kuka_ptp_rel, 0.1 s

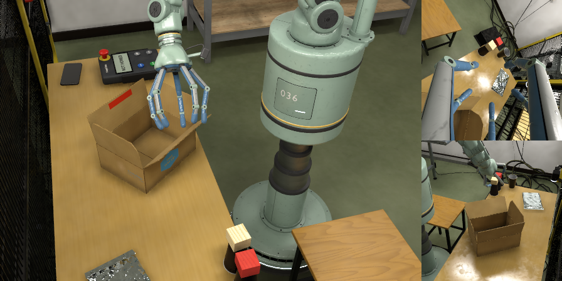R joints 54 14 -3 26 61 19 -54, 487 -186 301, 52 46 -72, 72 -68 9, 102, tips 0 -59 192, 54 -18 192, 33 46 192, -33 46 192, -54 -17 192. Torso joints 257. Camera 1236 297 1042, -66 -35 -67, -48 88 2

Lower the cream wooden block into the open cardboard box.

PTP_REL {A1 -3.48, A2 -0.11, A3 0.29, A4 0.40, A5 1.28, A6 -0.92, A7 0.08}
GRIP(70.1)
SET_thumb({thumb_x 0.0, thumb_y 14.5, thumb_z 0.0})
SET_index({index_x -15.4, index_y 5.5, index_z -2.0})
SET_middle({middle_x -8.5, middle_y -12.7, middle_z -2.0})
SET_ring({ring_x 8.5, ring_y -12.7, ring_z -2.0})
SET_little({little_x 15.3, little_y 5.4, little_z -2.0})
